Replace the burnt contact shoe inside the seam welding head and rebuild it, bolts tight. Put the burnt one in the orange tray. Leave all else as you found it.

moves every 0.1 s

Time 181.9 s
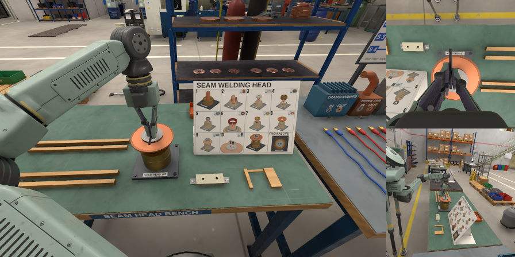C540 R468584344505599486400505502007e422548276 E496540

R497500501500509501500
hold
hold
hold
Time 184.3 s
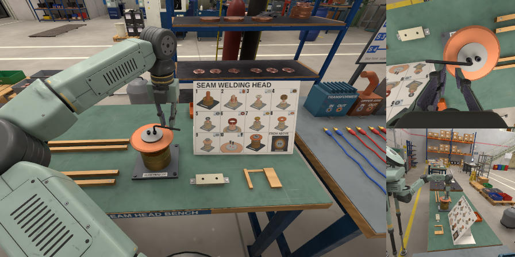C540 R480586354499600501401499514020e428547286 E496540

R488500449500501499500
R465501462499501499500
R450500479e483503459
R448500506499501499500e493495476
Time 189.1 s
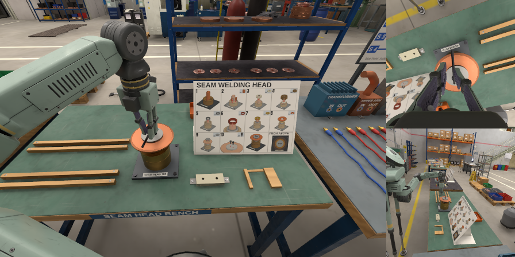C540 R466580341501600505404500527019e419545266 E496540

R492499506505500499500
R496502504503500499500
hold
hold
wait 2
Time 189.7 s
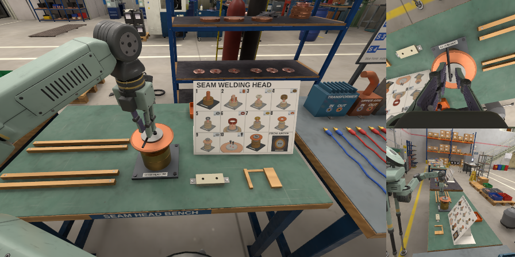C540 R465580342502600508404500528020e418547264 E496540

hold
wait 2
R502510500501496500500
R504518500502492500480
R503514500501493500500
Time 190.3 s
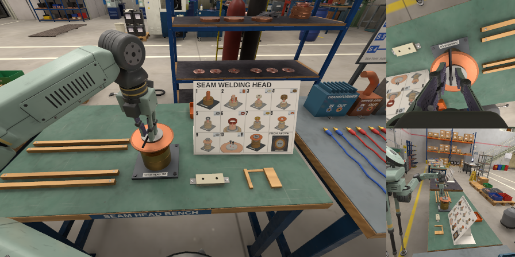C540 R466585342502599510402500521020e417548263 E496540

hold
hold
hold
hold
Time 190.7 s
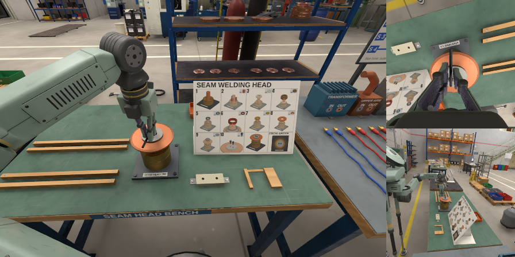C540 R466585342502600510402500519007e417548263 E496540

hold
hold
hold
hold
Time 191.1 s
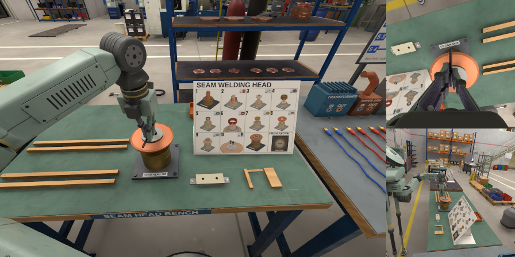C540 R466585342502600510402500519005e417548263 E496540

R499500500500502500500
R496500501499510500500
R493499503498520500500
R489499506497532502500
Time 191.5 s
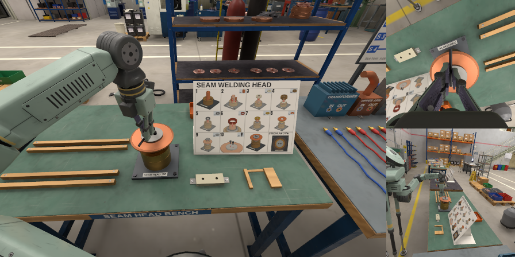C540 R464585343503600507408501538005e417550265 E496540

R488498509496542503500e503501512
R488498512496546504500e505497513
R490499513498545504500e505499514
R492500514500546502500e505496510
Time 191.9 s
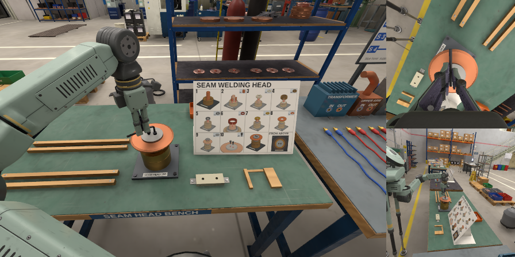C540 R459584348501600499449501586005e419550271 E496540

R494500515501547501500e504499510
R497500516501546501500e504501511
R499500516501545501500e506496510
R501500513501538501500
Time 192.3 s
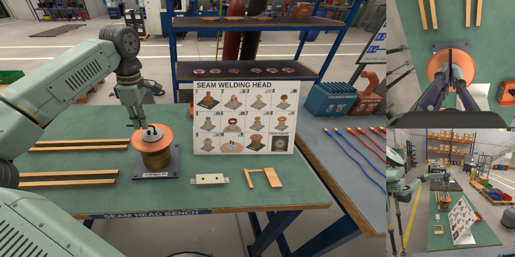C540 R458584354500600499510501600005e421549276 E496540

R502500509502527500500
R502500505502515500500
R501500503
hold
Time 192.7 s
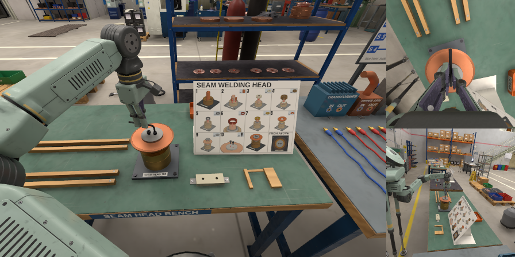C540 R458584356500600500526500597005e422550277 E496540

hold
R502500503500507500500
R502500504500511500500
R502500504501509500500
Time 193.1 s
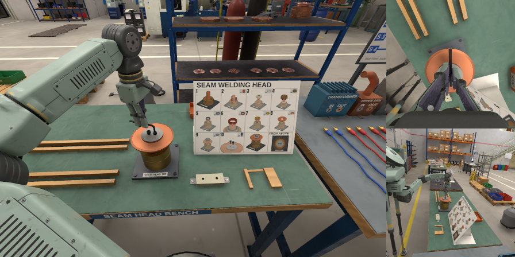C540 R458584356500600499533501594005e422550278 E496540

hold
hold
R502500503501508500500
R502500504501512500500
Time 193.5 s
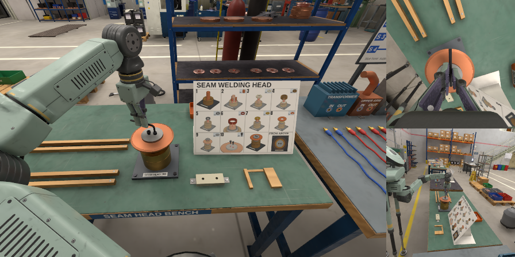C540 R459584357500600500538500592005e422551279 E496540

R502500504
R502500502501505500500
hold
hold
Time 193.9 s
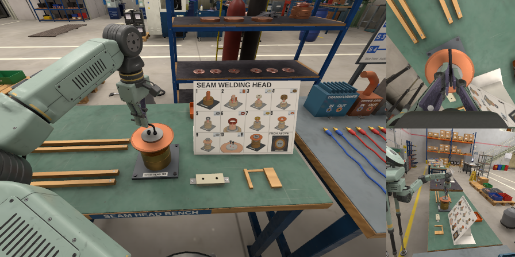C540 R459584357500600500541500591005e422551279 E496540

R502500503500508500500
R503500505500512500500e503495502
R503500505501511500500e503493501
hold
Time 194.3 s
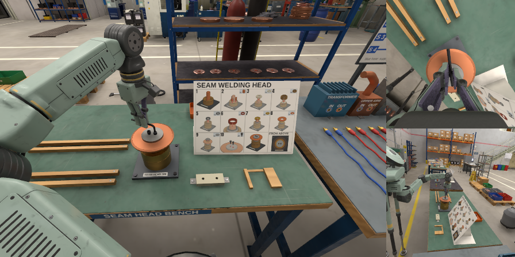C540 R459584357500600498549502587008e423549280 E496540

hold
R502500504502499500500
R502500502502494500500
R501500499502488500500
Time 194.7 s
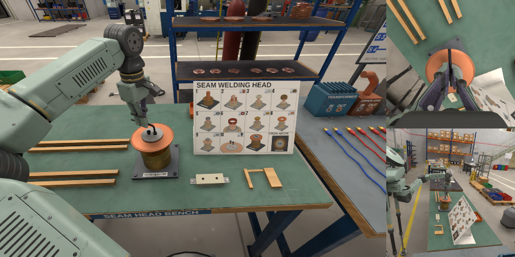C540 R459584357500600499541501591006e423549279 E496540

R500500497501485500500
R500497497501490500500
R500495499
R501493500
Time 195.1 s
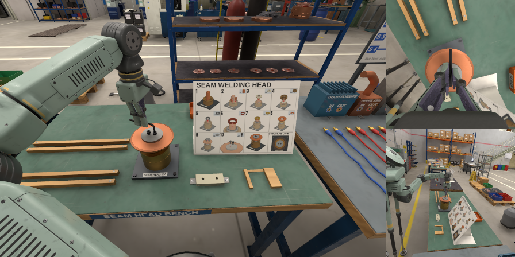C540 R459583356500600500530500595005e423547277 E496540

R500492501500502499500
R499492504500516500500
R499493509500532500500
R498496514500541500500
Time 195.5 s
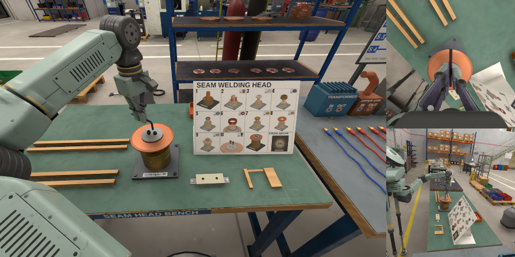C540 R458580359500600500558500581005e424548280 E496540

R498499516500543500500e507497512
R498501515500539501500e508493509
R498500512500531501500
R499501507501517500500
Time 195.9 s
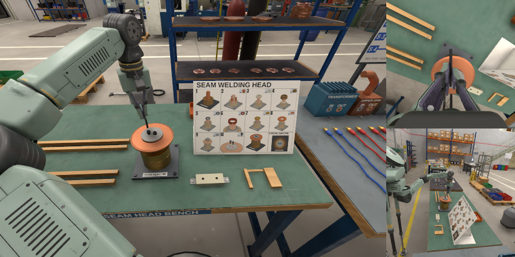C540 R457580365500600500591500542005e426547285 E496540

hold
R500500500500501500500
hold
hold
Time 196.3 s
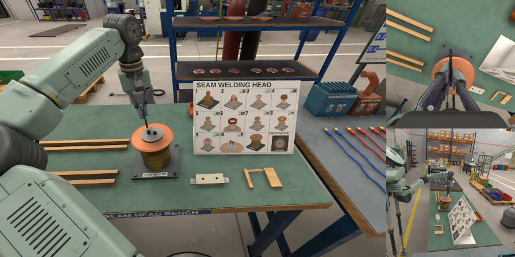C540 R457580365500600500592500540005e426548285 E496540

hold
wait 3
R502501496
R503503492
R503504493
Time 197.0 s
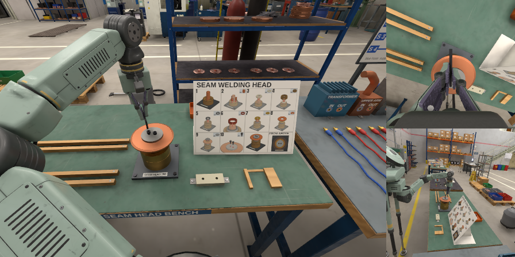C540 R458581363500600500592500540005e426548284 E496540

R502503496500500499500
R501502498
R500502499
hold
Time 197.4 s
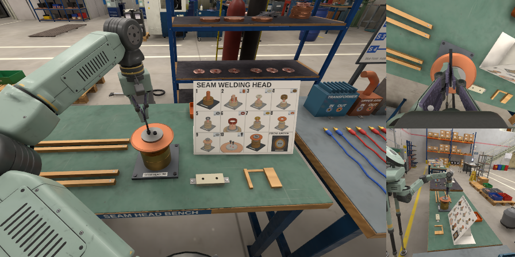C540 R459582362501600500592499540005e425549283 E496540

R500502500
hold
R500502500
R500503500
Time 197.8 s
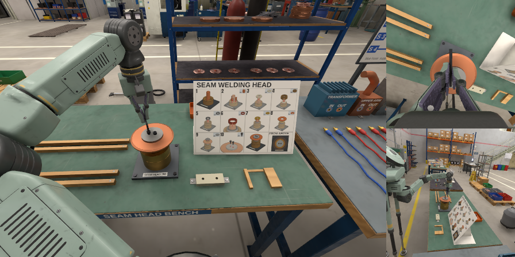C540 R459582362501600500592499540005e425549283 E496540

R500503500
hold
hold
R504500501500513500500
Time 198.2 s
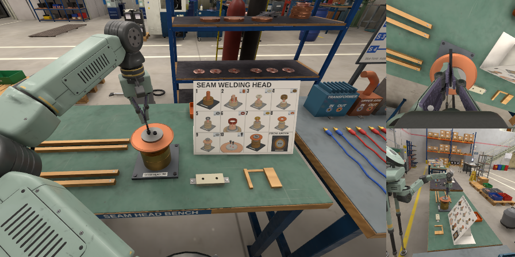C540 R459583362501600500592499540005e425550283 E496540

R509500503500527500500
R512500502500535501500
R512500501500534500514e503500505
R508500500500522499500e502496501
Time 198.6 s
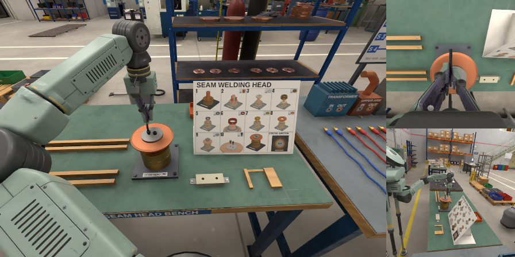C540 R463583363500600500600500496005e426551286 E496540

hold
hold
hold
hold
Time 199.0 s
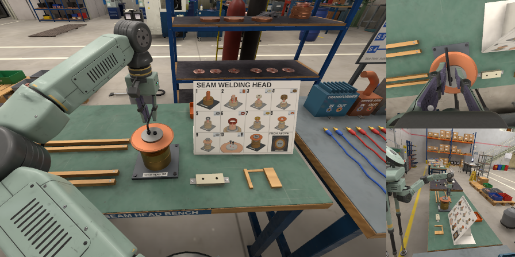C540 R464583363501600500599499490020e426550286 E496540

hold
hold
R500492500
R497486500
R485492500501501501500
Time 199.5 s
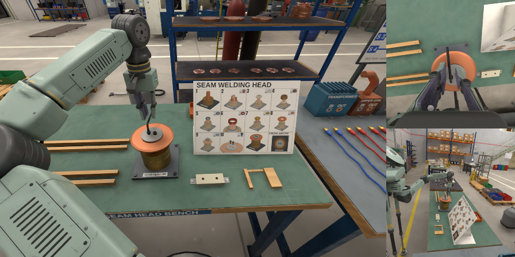C540 R463580363501600500599499489020e427549286 E496540

R472503500
R473512499
R485515499500499500500
R508511506500494500500
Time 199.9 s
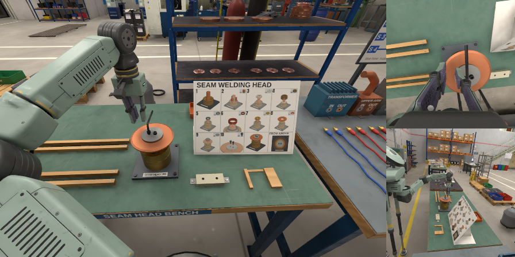C540 R454584363500600500600500491020e424552283 E496540

R528505511500487500500
R545502503500481501500
R550501487500477500500
R538499466500475500500
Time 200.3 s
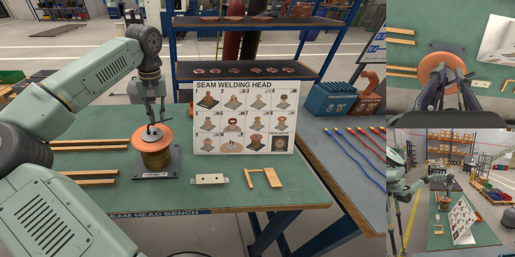C540 R472585361500600500598500519020e427549287 E496540

R520499452500474499500
R495500448500474499500
R473500455500475499500
R455500474499475499500e485498456
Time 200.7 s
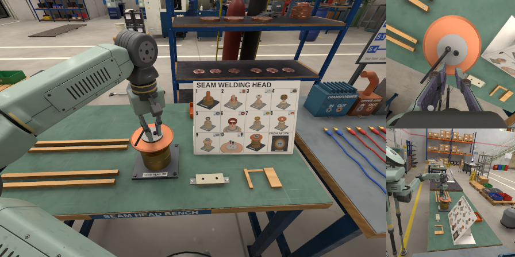C540 R468585342499600501584500554020e420547271 E496540

R447500495499474499500e491498470
R452500520499474499500e500497497
R465501539499475500500
R489501551499475500500
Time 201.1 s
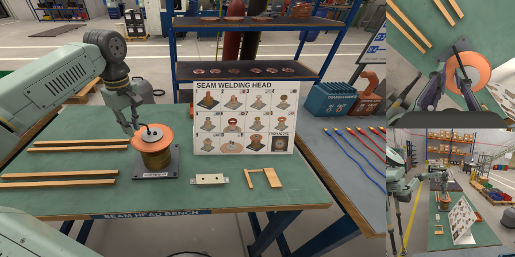C540 R450586352501600500558500581020e419546268 E496540

R513500551500475501500
R535499537501475501500
R549500519501475501500
R551500494501475501500e509493509
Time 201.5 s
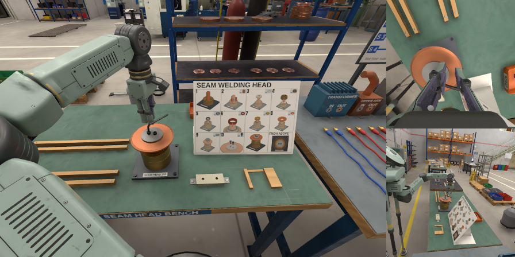C540 R466586365500600499525501597020e428542283 E496540

R546500472501474500500e498497494
R524500455501474500500e488495472
R502500446500474500500e480501460
R477499453500475499500e476511456
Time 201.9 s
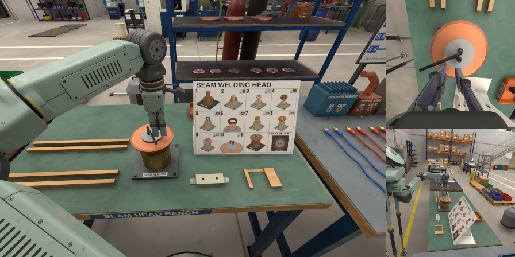C540 R473586346499600501487499599020e424541275 E496540

R458500468500475499500
R448501491499475499500
R449500514499475499500
R464500536499475500500
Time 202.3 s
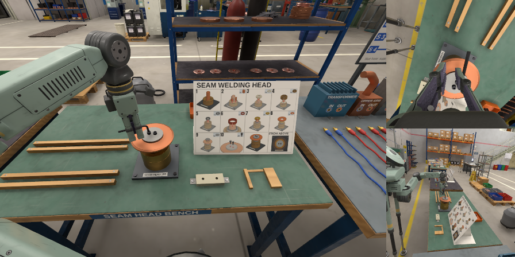C540 R453586346501600500452500588020e419543263 E496540

R483501549499475501500
R508500552500474501500
R530500544501474501500
R547500523501475501500e516501533
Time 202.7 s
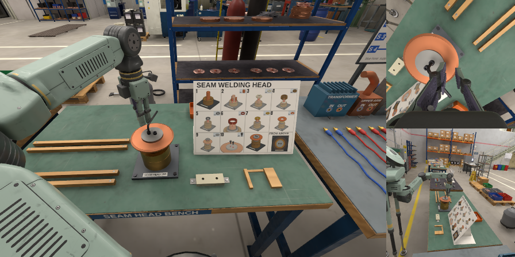C540 R459586364500600499423501563020e427541279 E496540

R553499500501476501500e509501517
R546500476501475500500e498500497
R532500457501474500500e489500480
R505500449500474499500e482499462
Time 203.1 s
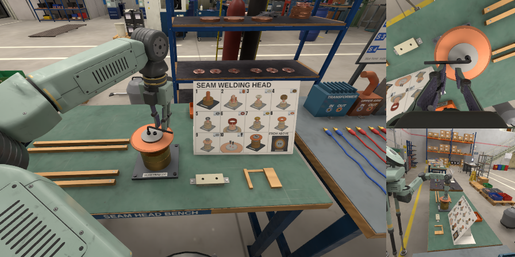C540 R475586352499600501405499531020e427541280 E496540

R482500450500475499500e481497451
R462500466499475499500
R450500484499474499500
R448500510499474499500
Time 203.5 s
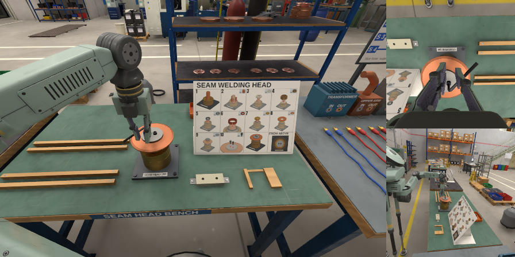C540 R458586342500600501400500494020e420540262 E496540

R457500532499475500500
R480500547499476500500e508508539
R502501553500475501500e514509550
R527502544500475501500e520500546
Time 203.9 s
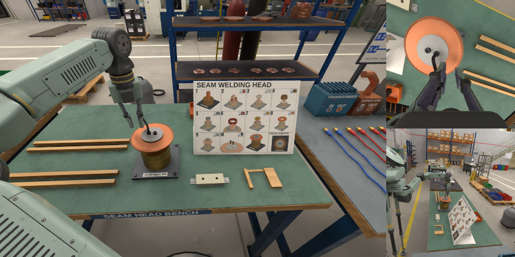C540 R453586361501600499409500458020e424542274 E496540

R545500528501475501500e521493535
R554499505501474501500e511499520
R550500482501474501500e502498502
R533500461501475500500e490500482
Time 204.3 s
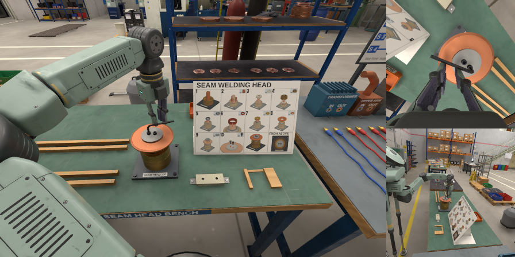C540 R473587359499600500431500428020e429541283 E496540

R514500448500475500500e482503467
R487500450500475499500e479503456
R466500459500474499500e481501450
R452500482499475499500
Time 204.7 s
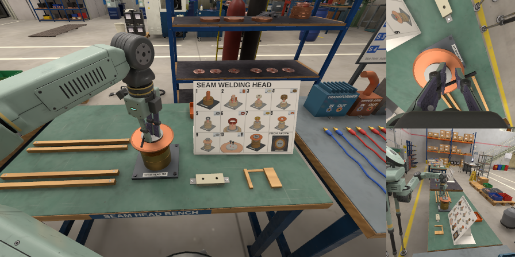C540 R465586341499600501462501408020e421541266 E496540

R448500504499475499500
R456500528499474499500
R473500544499475500500
R498500552500475501500e517497545
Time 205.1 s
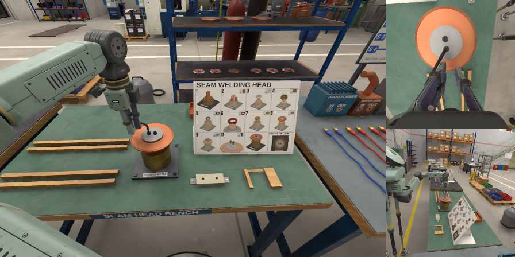C540 R450586354501600499499499400020e422541267 E496540

R521500549501475501500e517506549
R541501532501475501500e517504540
R551501513501475501500
R547500494501479501500
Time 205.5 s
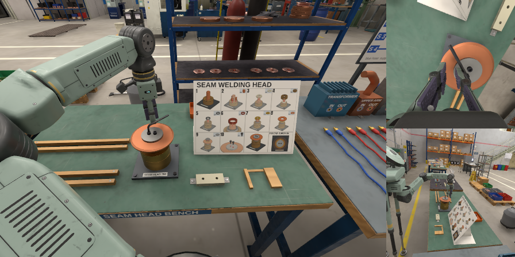C540 R467587364499600500534500406020e429541283 E496540

R533498485501484500500e501496499
R517494489500491499500e497506501
R506488497e499505504
R502483496498500501500e504496503
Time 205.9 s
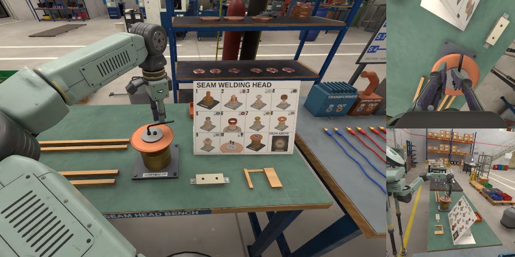C540 R473584361499600500545501411018e429541284 E496540

R500483492497500504500
R499491492497500505500
R498499494498500505500
R498502497498500503500
